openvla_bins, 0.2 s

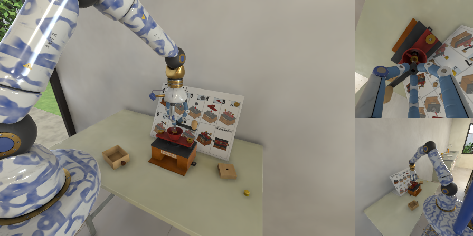R -8 11 679, 0 90 44, 28 -43 86, 19, tips 0 -19 145, 15 8 144, -15 9 145. Base. Camera 530, 3 -88 -47

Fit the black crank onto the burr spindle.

128 131 129 128 128 128 8 128 128 128 128 128 128 128 128 128 128 128 128
